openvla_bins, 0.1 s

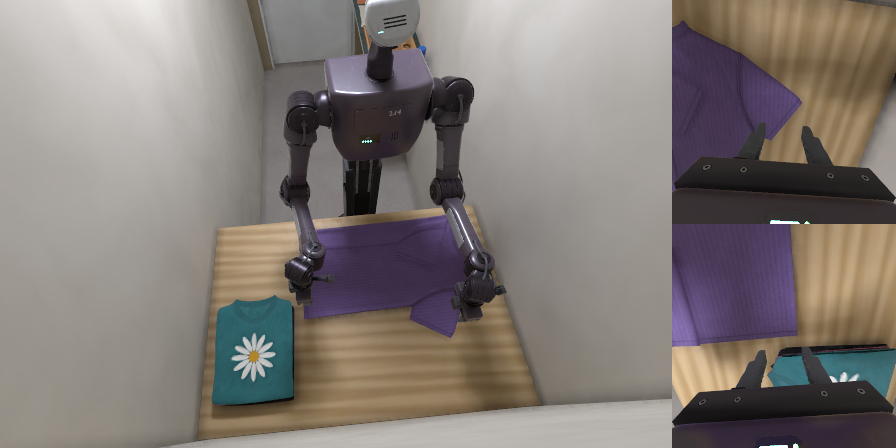R -100 240 1146, 3 50 87, 10 86 -50, 50. L 403 282 1104, 4 50 86, 11 86 -50, 50. Base. Camera 2075, -3 -50 -87

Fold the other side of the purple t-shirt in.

128 132 134 128 128 128 116 128 132 135 128 128 128 117 128 128 128
